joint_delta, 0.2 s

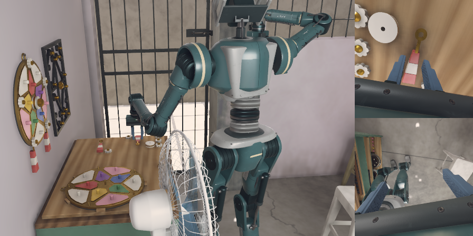R joints -3 113 32 128 -54 97 -132, 285 -304 455, 0 0 -100, 0 -100 0, 110. L joints 16 22 -6 88 -157 102 163, 442 327 48, -1 1 -100, 37 93 1, 34. Torso joints 491. Base. Camera -1118 867 753, 84 -42 -34, -45 -89 -1

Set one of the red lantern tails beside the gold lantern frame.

L497497496482496479497500 B500500500
